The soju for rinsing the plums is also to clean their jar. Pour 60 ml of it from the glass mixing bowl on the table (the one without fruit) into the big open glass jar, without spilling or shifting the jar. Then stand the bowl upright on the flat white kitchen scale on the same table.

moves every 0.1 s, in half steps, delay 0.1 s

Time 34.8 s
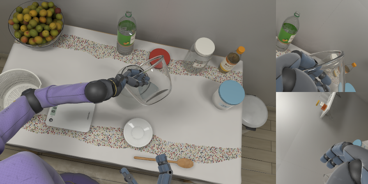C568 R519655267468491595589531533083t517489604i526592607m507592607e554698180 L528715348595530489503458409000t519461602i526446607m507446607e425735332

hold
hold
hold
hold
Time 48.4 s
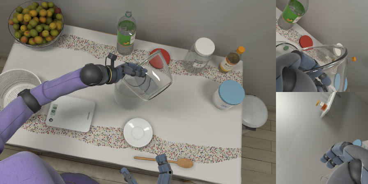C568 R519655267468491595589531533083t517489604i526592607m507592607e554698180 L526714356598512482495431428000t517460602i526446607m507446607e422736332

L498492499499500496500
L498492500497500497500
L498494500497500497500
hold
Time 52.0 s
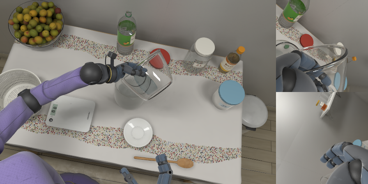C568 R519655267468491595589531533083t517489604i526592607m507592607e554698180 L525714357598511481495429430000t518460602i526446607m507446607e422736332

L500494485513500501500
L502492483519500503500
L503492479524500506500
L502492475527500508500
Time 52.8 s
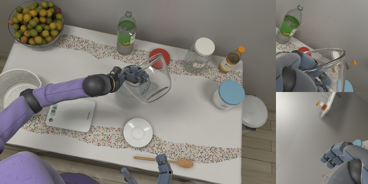C568 R519655267468491595589531533083t517489604i526592607m507592607e554698180 L527715350595527487501451413000t519461602i526446607m507446607e424735332

L499492488513500501500
L499494494508500498500
L497494497504500499500
L497494497
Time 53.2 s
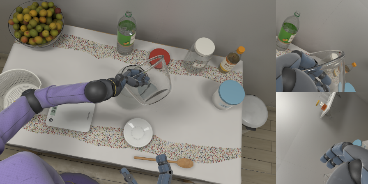C568 R519655267468491595589531533083t517489604i526592607m507592607e554698180 L528715348595530489502458409000t519461602i526446607m507446607e425735332

hold
L498492499503500497500
hold
hold
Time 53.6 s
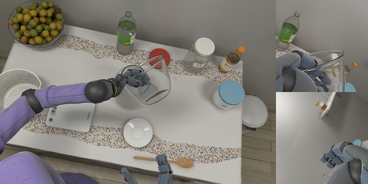C568 R519655267468491595589531533083t517489604i526592607m507592607e554698180 L528715348595530489503458409000t519461602i526446607m507446607e425735332

hold
hold
hold
hold
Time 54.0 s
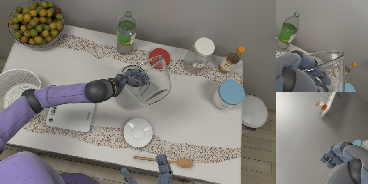C568 R519655267468491595589531533083t517489604i526592607m507592607e554698180 L528715348595530489503458409000t519461602i526446607m507446607e425735332

hold
hold
hold
hold
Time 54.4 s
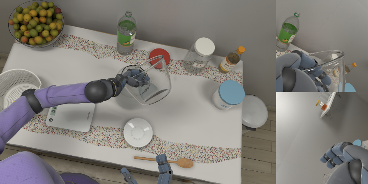C568 R519655267468491595589531533083t517489604i526592607m507592607e554698180 L528715348595530489503458409000t519461602i526446607m507446607e425735332

hold
hold
hold
hold
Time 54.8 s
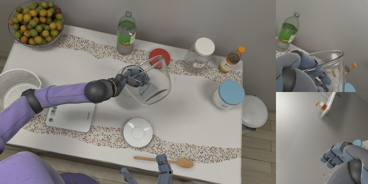C568 R519655267468491595589531533083t517489604i526592607m507592607e554698180 L528715348595530489503458409000t519461602i526446607m507446607e425735332

hold
hold
hold
hold
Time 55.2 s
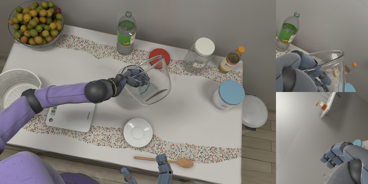C568 R519655267468491595589531533083t517489604i526592607m507592607e554698180 L528715348595530489503458409000t519461602i526446607m507446607e425735332

hold
hold
hold
hold
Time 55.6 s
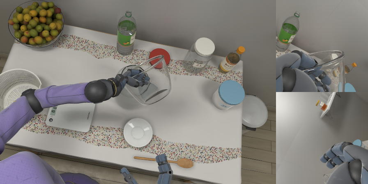C568 R519655267468491595589531533083t517489604i526592607m507592607e554698180 L528715348595530489503458409000t519461602i526446607m507446607e425735332

hold
hold
hold
hold
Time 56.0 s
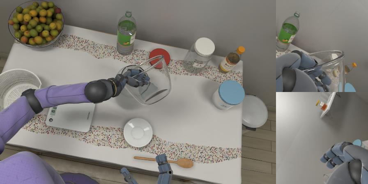C568 R519655267468491595589531533083t517489604i526592607m507592607e554698180 L528715348595530489503458409000t519461602i526446607m507446607e425735332

hold
hold
hold
hold
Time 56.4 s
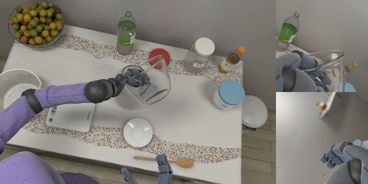C568 R519655267468491595589531533083t517489604i526592607m507592607e554698180 L528715348595530489503458409000t519461602i526446607m507446607e425735332

hold
hold
hold
hold
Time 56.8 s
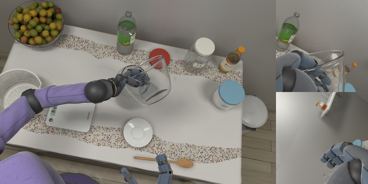C568 R519655267468491595589531533083t517489604i526592607m507592607e554698180 L528715348595530489503458409000t519461602i526446607m507446607e425735332

hold
hold
hold
hold
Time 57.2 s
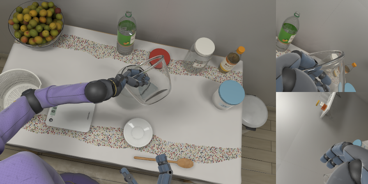C568 R519655267468491595589531533083t517489604i526592607m507592607e554698180 L528715348595530489503458409000t519461602i526446607m507446607e425735332

hold
hold
hold
hold
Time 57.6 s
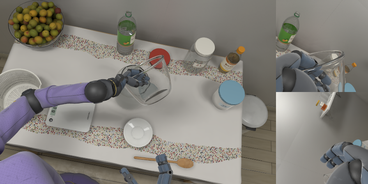C568 R519655267468491595589531533083t517489604i526592607m507592607e554698180 L528715348595530489503458409000t519461602i526446607m507446607e425735332

hold
Lt501481489
hold
hold
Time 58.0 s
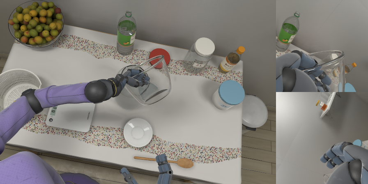C568 R519655267468491595589531533083t517489604i526592607m507592607e554698180 L528715348595530489503458409000t519461602i526446607m507446607e425735332

hold
hold
hold
hold
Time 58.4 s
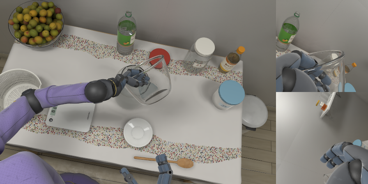C568 R519655267468491595589531533083t517489604i526592607m507592607e554698180 L528715348595530489503458409000t519461602i526446607m507446607e425735332

hold
hold
hold
hold
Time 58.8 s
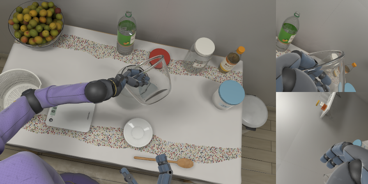C568 R519655267468491595589531533083t517489604i526592607m507592607e554698180 L528715348595530489503458409000t519461602i526446607m507446607e425735332

hold
hold
hold
hold
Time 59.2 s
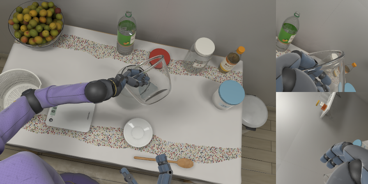C568 R519655267468491595589531533083t517489604i526592607m507592607e554698180 L528715348595530489503458409000t519461602i526446607m507446607e425735332

hold
hold
hold
hold
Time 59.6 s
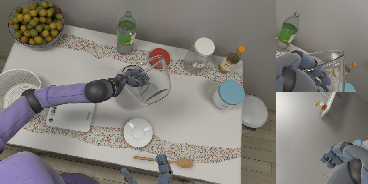C568 R519655267468491595589531533083t517489604i526592607m507592607e554698180 L528715348595530489503458409000t519461602i526446607m507446607e425735332

hold
hold
hold
hold
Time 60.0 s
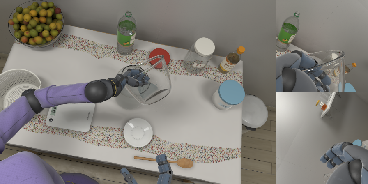C568 R519655267468491595589531533083t517489604i526592607m507592607e554698180 L528715348595530489503458409000t519461602i526446607m507446607e425735332

hold
hold
hold
hold
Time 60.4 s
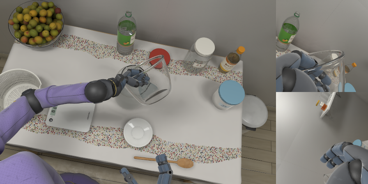C568 R519655267468491595589531533083t517489604i526592607m507592607e554698180 L528715348595530489503458409000t519461602i526446607m507446607e425735332

hold
hold
hold
hold
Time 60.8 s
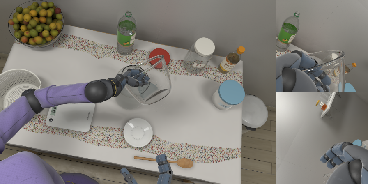C568 R519655267468491595589531533083t517489604i526592607m507592607e554698180 L528715348595530489503458409000t519461602i526446607m507446607e425735332

hold
hold
hold
hold
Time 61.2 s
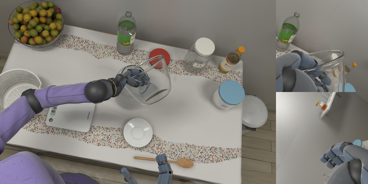C568 R519655267468491595589531533083t517489604i526592607m507592607e554698180 L528715348595530489503458409000t519461602i526446607m507446607e425735332

hold
hold
hold
hold
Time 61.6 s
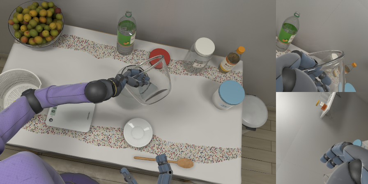C568 R519655267468491595589531533083t517489604i526592607m507592607e554698180 L528715348595530489503458409000t519461602i526446607m507446607e425735332

hold
hold
hold
hold
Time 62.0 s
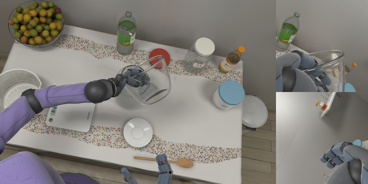C568 R519655267468491595589531533083t517489604i526592607m507592607e554698180 L528715348595530489503458409000t519461602i526446607m507446607e425735332

hold
hold
hold
hold
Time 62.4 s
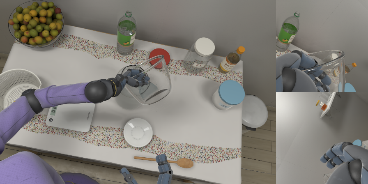C568 R519655267468491595589531533083t517489604i526592607m507592607e554698180 L528715348595530489503458409000t519461602i526446607m507446607e425735332

hold
hold
hold
Lt500482489
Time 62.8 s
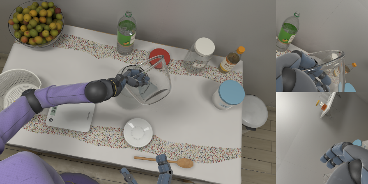C568 R519655267468491595589531533083t517489604i526592607m507592607e554698180 L528715348595530489503458409000t519461602i526446607m507446607e425735332

hold
hold
hold
hold
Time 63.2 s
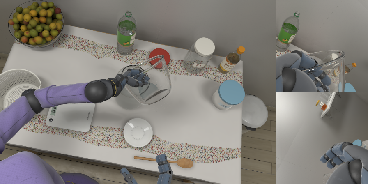C568 R519655267468491595589531533083t517489604i526592607m507592607e554698180 L528715348595530489503458409000t518461602i526446607m507446607e425735332

hold
hold
hold
hold
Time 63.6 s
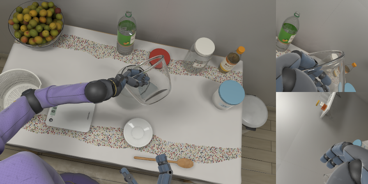C568 R519655267468491595589531533083t517489604i526592607m507592607e554698180 L528715348595530489503458409000t518461602i526446607m507446607e425735332

hold
hold
hold
hold
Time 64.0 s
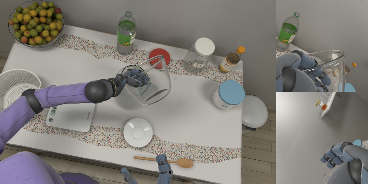C568 R519655267468491595589531533083t517489604i526592607m507592607e554698180 L528715348595530489503458409000t518461602i526446607m507446607e425735332

hold
hold
hold
hold
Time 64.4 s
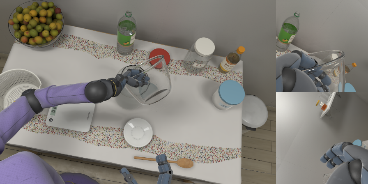C568 R519655267468491595589531533083t517489604i526592607m507592607e554698180 L528715348595530489503458409000t518461602i526446607m507446607e425735332

hold
hold
hold
hold
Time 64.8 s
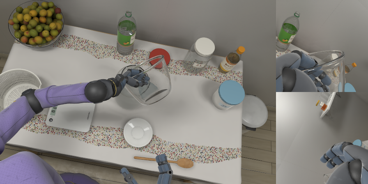C568 R519655267468491595589531533083t517489604i526592607m507592607e554698180 L528715348595530489503458409000t518461602i526446607m507446607e425735332

hold
hold
hold
hold
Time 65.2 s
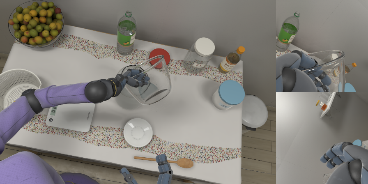C568 R519655267468491595589531533083t517489604i526592607m507592607e554698180 L528715348595530489503458409000t518461602i526446607m507446607e425735332

hold
hold
hold
hold
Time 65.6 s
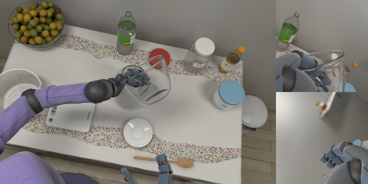C568 R519655267468491595589531533083t517489604i526592607m507592607e554698180 L528715348595530489503458409000t518461602i526446607m507446607e425735332

hold
hold
hold
hold
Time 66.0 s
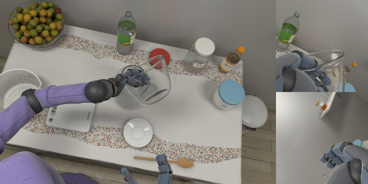C568 R519655267468491595589531533083t517489604i526592607m507592607e554698180 L528715348595530489503458409000t518461602i526446607m507446607e425735332

hold
hold
hold
hold
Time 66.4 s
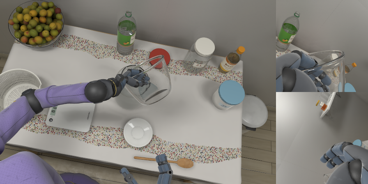C568 R519655267468491595589531533083t517489604i526592607m507592607e554698180 L528715348595530489503458409000t518461602i526446607m507446607e425735332

hold
hold
hold
hold
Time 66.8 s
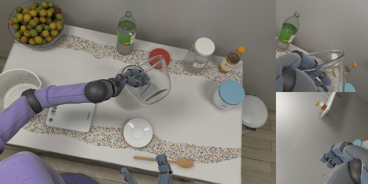C568 R519655267468491595589531533083t517489604i526592607m507592607e554698180 L528715348595530489503458409000t518461602i526446607m507446607e425735332

hold
hold
hold
hold
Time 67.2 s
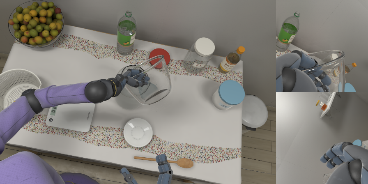C568 R519655267468491595589531533083t517489604i526592607m507592607e554698180 L528715348595530489503458409000t518461602i526446607m507446607e425735332

hold
hold
hold
hold
